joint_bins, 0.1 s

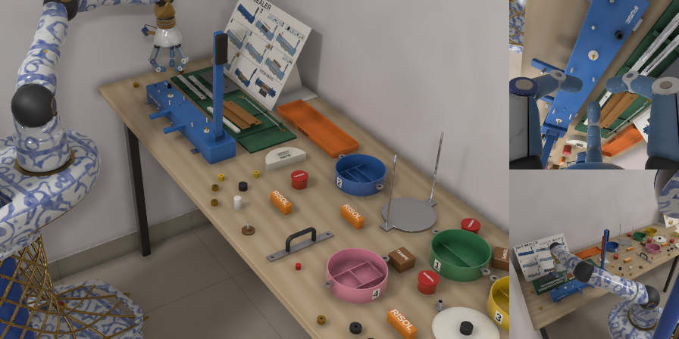R joints -43 61 -65 72 50 79 2, 613 92 149, -2 -6 -100, 94 -34 0, 32, tips 0 -24 133, 21 12 133, -20 12 132. Torso joints 530. Base. Camera -773 -1520 1245, 61 55 -58, 67 -74 0

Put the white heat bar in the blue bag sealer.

128 128 128 128 128 128 128 58 128 128 128 128 128 128 128 128 128 128 135 127 117
